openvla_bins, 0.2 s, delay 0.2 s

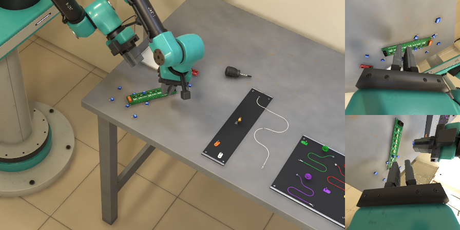R -119 -178 1874, 57 79 22, 62 -24 -74, 15. L -18 -86 1854, -33 59 74, -94 -13 -33, 8. Camera 1416, 7 -65 -75

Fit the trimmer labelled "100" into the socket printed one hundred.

138 130 130 114 126 124 40 115 117 126 133 105 130 15
